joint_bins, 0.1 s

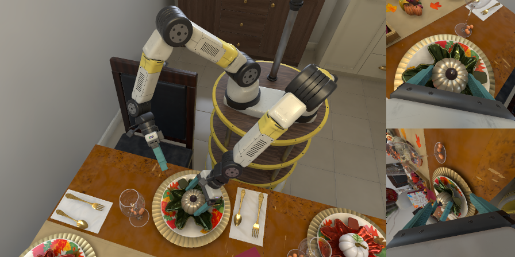R joints 48 36 -5 113 64 54 -49, 520 -382 124, 54 55 -64, -57 -32 -75, 110. L joints -23 53 9 103 122 1 28, 611 -227 59, 30 -45 -84, -82 -57 0, 97. Camera 980 -118 1043, -58 -17 -79, -28 96 0

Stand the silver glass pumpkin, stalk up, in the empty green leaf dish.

128 128 128 128 128 128 128 255 128 128 128 128 128 128 128 255
